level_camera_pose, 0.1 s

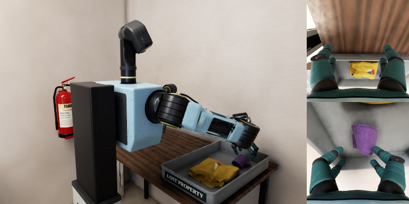R 496 481 1053, 29 92 24, -59 -3 81, 66, tips 19 -41 131, 19 41 131, -19 40 131, -19 -41 131. L 96 370 1158, 2 100 -3, 77 0 64, 112, tips 18 66 131, 19 -66 131, -19 -66 131, -19 66 131. Base. Camera 562, 0 18 98, 100 0 0
R624620513529592524441497581066t500500500i500500500m500500500r500500500 L524592539502600497577500564112t500500500i500500500m500500500r500500500 B500500500

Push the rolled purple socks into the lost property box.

R623618513528593523441498581065r500499500
